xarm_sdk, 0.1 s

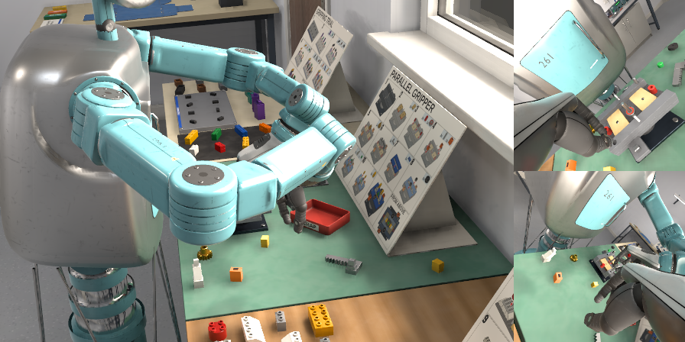R 398 -240 133, 0 0 -100, -34 94 0, 11, tips 15 28 125, 15 66 125, 6 44 74. L 359 -33 100, -7 -1 -100, 100 -1 -7, 0, tips 15 -38 125, 16 -56 125, 6 -45 63. Base. Camera 199 -1359 773, 11 90 -42, 99 -15 -6
right.set_servo_cartesian([398.4, -240.2, 133.3, -179.9, 0.0, -160.2])
right.set_gripper_position(101)
right.move_thumb(15.1, 28.1, 124.5)
right.move_index(15.0, 65.7, 125.3)
right.move_middle(6.3, 43.6, 74.0)
left.set_servo_cartesian([358.5, -32.9, 99.9, -176.2, 0.6, 89.7])
left.set_gripper_position(0)
left.move_thumb(15.0, -37.7, 124.6)
left.move_index(16.1, -55.8, 125.4)
left.move_middle(6.4, -45.2, 62.6)
base.move(0.0, 0.0, 0.0)

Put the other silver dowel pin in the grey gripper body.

right.set_gripper_position(105)
right.move_thumb(14.8, 28.0, 124.4)
right.move_index(14.7, 65.8, 125.4)
right.move_middle(6.3, 43.7, 74.2)
left.set_servo_cartesian([358.4, -32.0, 95.0, -175.7, 1.1, 89.7])
left.move_thumb(16.0, -46.1, 122.2)
left.move_index(17.0, -48.3, 122.9)
left.move_middle(6.3, -45.2, 62.4)
